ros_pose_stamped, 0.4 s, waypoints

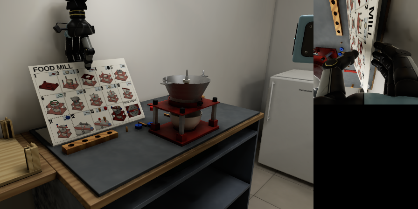R 921 21 269, -8 2 -100, 95 -29 -8, 40, tips 0 -33 176, 30 30 178, 0 31 178, -30 30 178. Base. Camera 175 722 393, 47 -83 -29, -87 -50 0
pose: {position: {x: 0.9215, y: 0.0214, z: 0.2691}, orientation: {x: -0.802, y: -0.597, z: 0.024, w: 0.031}}
gripper: {position: 0.0403}
thumb: {thumb_x: 0.0000, thumb_y: -0.0331, thumb_z: 0.1758}
index: {index_x: 0.0303, index_y: 0.0303, index_z: 0.1782}
middle: {middle_x: 0.0000, middle_y: 0.0305, middle_z: 0.1781}
ring: {ring_x: -0.0303, ring_y: 0.0304, ring_z: 0.1779}
base: {forward: 0.0000, left: 0.0000, turn_left: 0.000}

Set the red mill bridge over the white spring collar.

pose: {position: {x: 0.9238, y: 0.0205, z: 0.3069}, orientation: {x: -0.802, y: -0.597, z: 0.006, w: 0.009}}
thumb: {thumb_x: 0.0000, thumb_y: -0.0332, thumb_z: 0.1750}
index: {index_x: 0.0303, index_y: 0.0315, index_z: 0.1782}
middle: {middle_x: 0.0000, middle_y: 0.0308, middle_z: 0.1787}
ring: {ring_x: -0.0303, ring_y: 0.0310, ring_z: 0.1780}
